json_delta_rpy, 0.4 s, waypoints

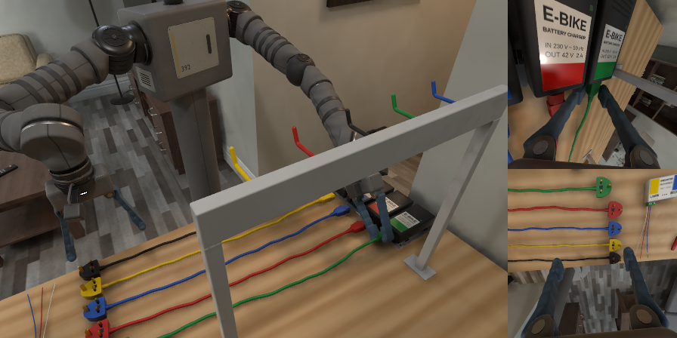R 467 -529 178, 0 0 -100, -21 -98 0, 124. L 834 -6 27, 64 -25 -72, 70 -18 69, 25. Camera 995 -589 659, -59 54 -60, 70 71 -5

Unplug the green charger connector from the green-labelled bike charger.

{"right": {"position": {"x": -1.1, "y": -0.9, "z": 0.0}, "rotation": {"roll": 0.0, "pitch": -0.1, "yaw": 0.0}}, "left": {"position": {"x": -8.5, "y": -20.9, "z": 4.0}, "rotation": {"roll": -1.1, "pitch": 0.1, "yaw": -0.9}, "grip": 0.00}}
